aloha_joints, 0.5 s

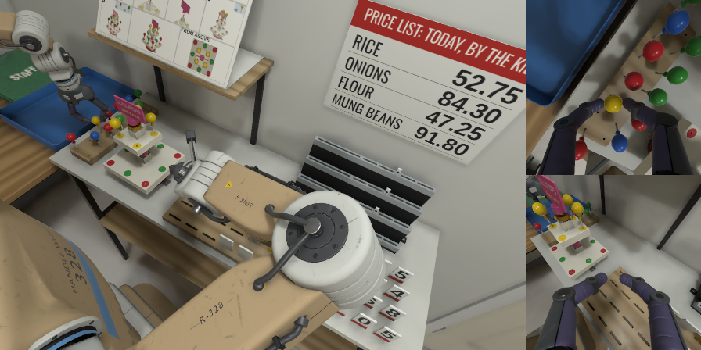R joints 124 22 -118 125 -26 -20 -135, 412 4 1071, 45 62 -64, 81 -59 0, 17, tips 0 -17 146, 0 17 146. L joints 121 65 -129 102 -68 4 -96, 398 465 933, 17 1 -98, 75 -65 13, 26, tips 0 22 146, 0 -21 147. Torso joints 508. Base. Camera 118 -365 1617, 55 32 -77, 62 -78 12
[2.115, 1.127, -2.259, 1.772, -1.183, 0.064, -1.670, 0.20, 0.000, 0.022, 0.146, 0.000, -0.021, 0.147, 2.165, 0.385, -2.060, 2.177, -0.457, -0.346, -2.361, 0.14, 0.000, -0.017, 0.146, 0.000, 0.017, 0.146, 0.508, 0.000, 0.000, 0.000]

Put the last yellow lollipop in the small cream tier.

[2.118, 1.129, -2.258, 1.774, -1.185, 0.064, -1.670, 0.06, 0.000, 0.014, 0.143, 0.000, -0.009, 0.143, 2.165, 0.386, -2.060, 2.177, -0.457, -0.346, -2.362, 0.14, 0.000, -0.017, 0.145, 0.000, 0.017, 0.146, 0.508, 0.000, 0.000, 0.000]
